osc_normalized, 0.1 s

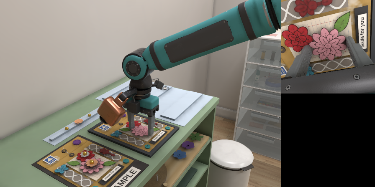R 594 -22 17, 0 1 -100, -98 19 0, 65. Camera 290 671 494, 36 -83 -42, -92 -39 -2

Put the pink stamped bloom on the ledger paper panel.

[0.000, 0.000, 0.000, 0.000, 0.000, 0.000, -0.45]
